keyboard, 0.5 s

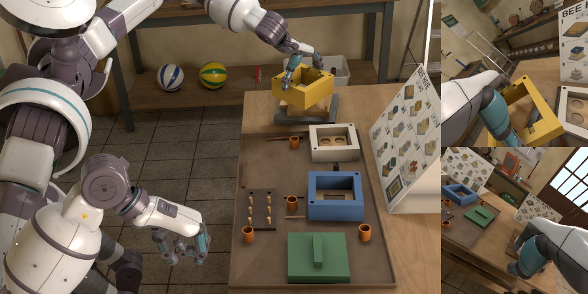R -152 775 732, -1 100 0, 100 1 -9, 17, tips 21 32 154, 23 84 155, 9 55 93. L 198 858 1608, 1 100 0, -75 0 -66, 119, tips 22 26 144, 30 -144 144, 6 -144 146. Base. Camera 1054, -6 57 82, 99 10 0

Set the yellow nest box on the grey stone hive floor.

L> d24 f13 w53 q20
